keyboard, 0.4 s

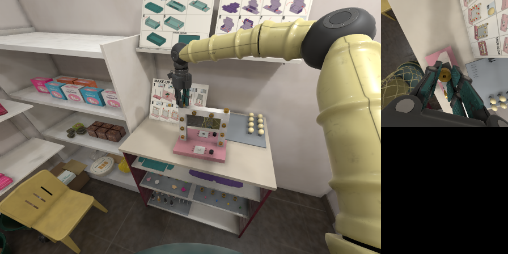R -42 386 682, -1 100 0, 81 1 59, 22. Base. Camera 676, 0 63 78, 100 0 0

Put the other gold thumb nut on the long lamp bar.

> f1 e39 l1 x3
